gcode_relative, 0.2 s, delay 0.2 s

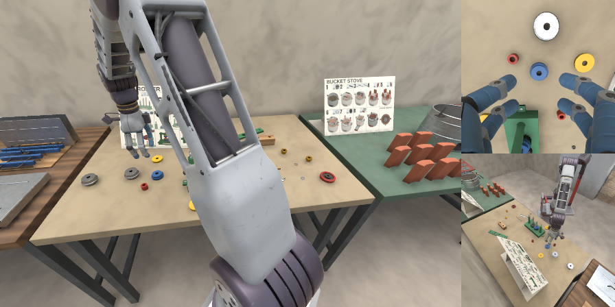R 849 -148 144, -1 -1 -100, 68 -74 0, 52, tips 18 -34 147, 18 34 146, -18 34 146, -18 -34 146. Head -56 37. Camera 283 118 530, 45 -66 -60, -82 -57 0

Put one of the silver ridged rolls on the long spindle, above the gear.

G91 G1 X27.1 Y15.4 Z-24.6 A0.0 B0.0 C0.0 S52.9
